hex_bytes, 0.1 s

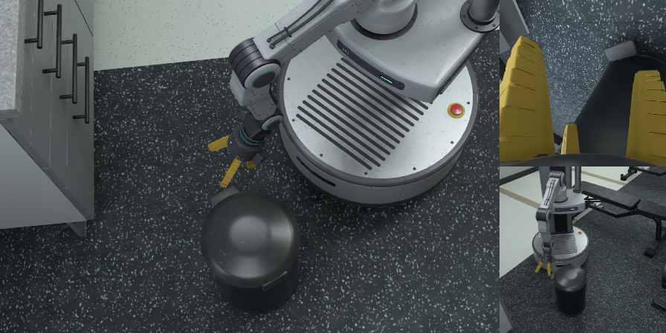R -173 1849 723, -47 85 -24, 83 52 20, 101. Camera 2141, -6 93 36, 100 6 0

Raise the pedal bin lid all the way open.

7A38098077FE7E27D1005
